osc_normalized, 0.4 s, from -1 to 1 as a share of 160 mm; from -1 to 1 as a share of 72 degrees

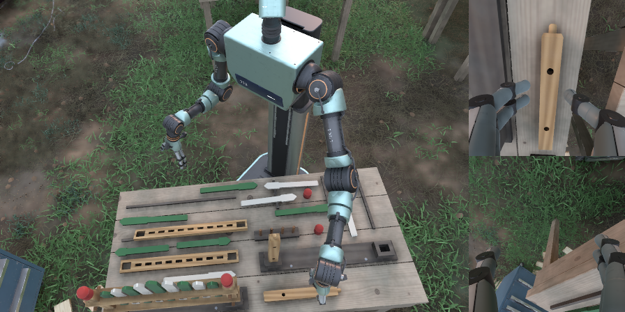R 428 -308 59, 20 -14 -97, -2 99 -14, 126, tips 0 -75 146, 12 74 147, -12 74 147. L 502 562 86, -2 -1 -100, 71 70 -2, 46, tips 0 32 146, 12 -31 146, -12 -32 147. Base. Camera 825 564 1323, -39 -41 -82, -65 76 -8

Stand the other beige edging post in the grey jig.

[0.000, 0.000, 0.000, 0.000, 0.000, 0.000, -1.00, 0.000, 0.000, 0.000, 0.000, 0.000, 0.000, 0.000, 0.000, 0.000, 0.017, 0.021, -0.077, 0.001, -0.006, 0.000, 0.27, 0.000, 0.000, 0.000, 0.000, 0.000, 0.000, 0.000, 0.000, 0.000, 0.000, 0.000, 0.000]
